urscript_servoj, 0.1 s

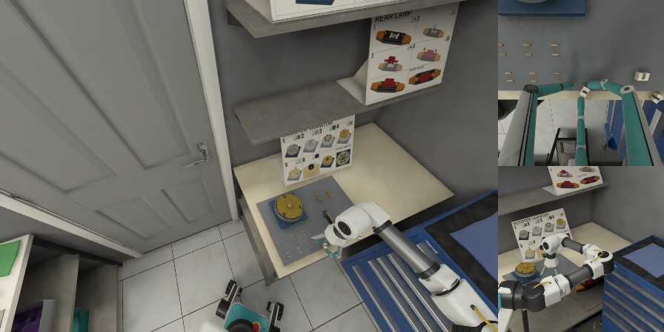R joints 112 55 -102 110 -84 87 -51, 493 -199 32, 0 0 -100, 25 -97 0, 32, tips 0 -22 199, 19 11 199, -19 11 199. Torso joints 228. Base. Camera 184 20 919, 53 23 -82, 39 -92 -1
servoj([1.9582, 0.9636, -1.7765, 1.9173, -1.4589, 1.5180, -0.8887])
rq_move(209)
set_thumb([0.000, -0.022, 0.199])
set_index([0.019, 0.011, 0.199])
set_middle([-0.019, 0.011, 0.199])
set_torso([0.228])
set_base([0.000, 0.000, 0.0000])

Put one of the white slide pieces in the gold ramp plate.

servoj([1.9543, 0.9644, -1.7780, 1.9209, -1.4639, 1.5123, -0.8856])
rq_move(208)
set_thumb([0.000, -0.023, 0.199])
set_index([0.019, 0.012, 0.199])
set_middle([-0.020, 0.011, 0.199])
